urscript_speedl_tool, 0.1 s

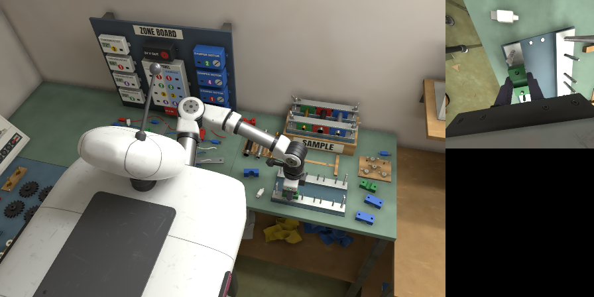R 158 1133 725, 0 100 0, 29 0 96, 30. Base. Camera 2034, -6 76 64, 100 8 0

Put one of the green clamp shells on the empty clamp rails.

speedl(in_tool([0.001, 0.000, 0.034, 0.00, 0.00, 0.00]), a=5)
rq_move(255)
set_base([0.000, 0.000, 0.00])
